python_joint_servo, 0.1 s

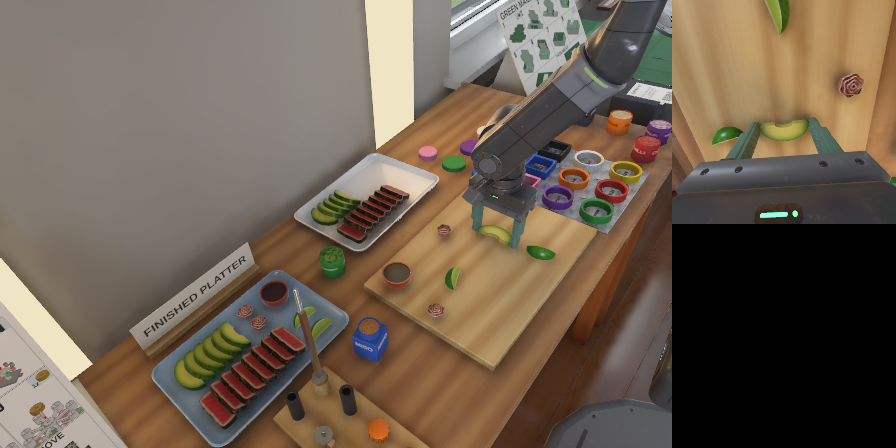R joints -5 43 102 0 36 -79, 488 -26 30, 0 0 -100, 100 -9 0, 70. Torso joints 465. Base. Camera 245 641 693, 53 -52 -67, -77 -63 -12
arm.servo_j([-0.094, 0.742, 1.779, -0.006, 0.621, -1.378])
arm.gripper.move(0.070)
torso.move(0.465)
base.move(0.000, 0.000, 0.000)

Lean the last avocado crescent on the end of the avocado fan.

arm.servo_j([-0.093, 0.708, 1.772, 0.000, 0.662, -1.375])
arm.gripper.move(0.069)
